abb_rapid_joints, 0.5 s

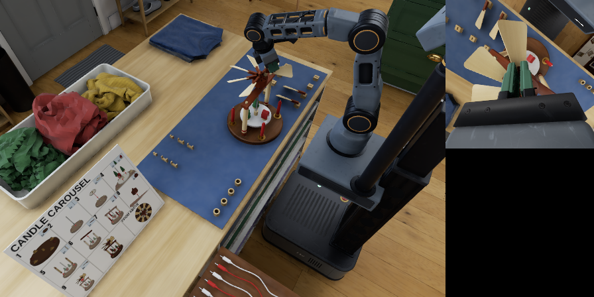R joints -10 10 99 -13 93 146, 414 17 319, -31 -28 -91, -70 71 2, 7. Torso joints 474. Base. Camera 66 910 1083, 32 -50 -81, -84 -54 0
MoveAbsJ [-9.6,9.5,98.8,-13.1,93.0,146.3], vmax, fine, tool0;
g_MoveTo 6.8;
Set_torso [474.1];
Set_base [0.0,0.0,0.0];

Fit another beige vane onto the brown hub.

MoveAbsJ [-12.5,16.6,92.9,-17.7,102.7,148.6], vmax, fine, tool0;
g_MoveTo 0.0;
Set_base [0.1,0.0,0.0];
